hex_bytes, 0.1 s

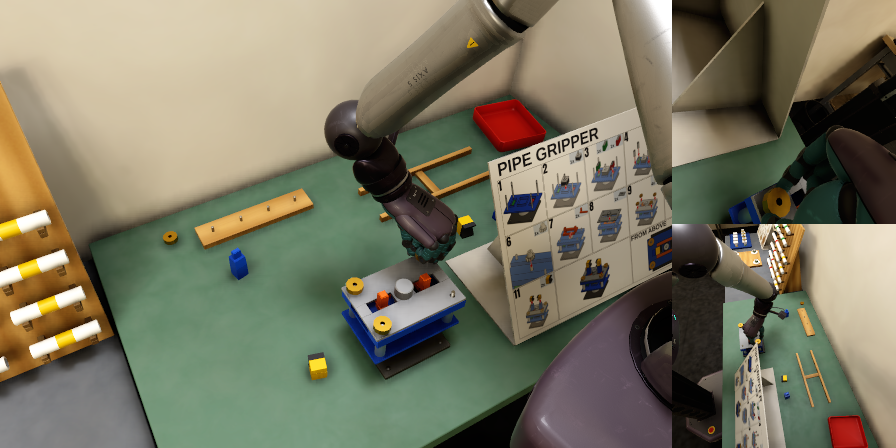R 134 678 572, 0 100 1, 91 0 -41, 10, tips 16 29 124, 15 63 125, 7 45 62, -10 43 56, -22 42 51. Camera 807, 0 73 68, 100 0 0

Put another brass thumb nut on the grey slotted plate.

7FE8078017FF7FD807E027F87D48067FE828805800800800800800800800800800
